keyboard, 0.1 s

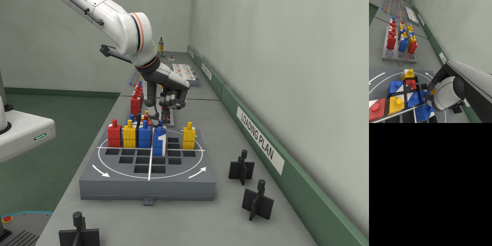R -52 291 741, 2 100 4, 58 -4 81, 5, tips 22 47 176, 22 82 178, 10 65 89, -15 61 79, -31 60 72. Camera 443, 3 37 93, 100 -7 0

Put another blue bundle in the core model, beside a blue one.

> a2 r8 w12 z15 thumb 0 -6 0 index 0 6 0 middle 0 2 3 little 0 1 2
